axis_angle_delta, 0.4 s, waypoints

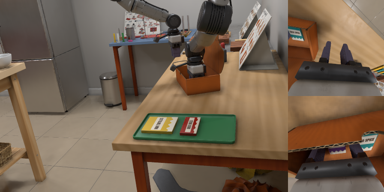R -14 23 17, 0 0 -100, 26 96 0, 70. L 15 264 121, 0 0 -100, 27 96 0, 30. Base. Camera -660 -1096 469, 30 89 -35, 92 -36 -12

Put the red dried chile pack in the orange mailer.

right position: -0.5 -1.9 8.4; rotation: -0.15 0.01 0.99 1.0
left position: 0.0 0.0 0.0
base: 0.0 0.0 0.0
